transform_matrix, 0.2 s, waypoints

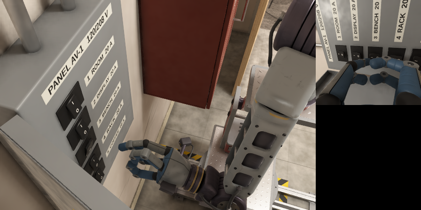R 557 -392 1297, -4 -97 22, -3 -22 -98, 0, tips 0 0 147, 18 11 108, -18 11 108, -18 -11 108. Camera 845 -222 1872, -59 -19 -79, -30 95 0
matrix: -0.999 -0.027 -0.037 0.557 0.042 -0.218 -0.975 -0.392 0.018 -0.975 0.219 1.297; gripper: 0.000; thumb: 0.000 0.000 0.147; index: 0.018 0.011 0.108; middle: -0.018 0.011 0.108; ring: -0.018 -0.011 0.108

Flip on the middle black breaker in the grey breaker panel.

matrix: -1.000 -0.016 -0.023 0.571 0.028 -0.330 -0.943 -0.400 0.008 -0.944 0.331 1.292; middle: -0.018 0.011 0.109; ring: -0.018 -0.010 0.108
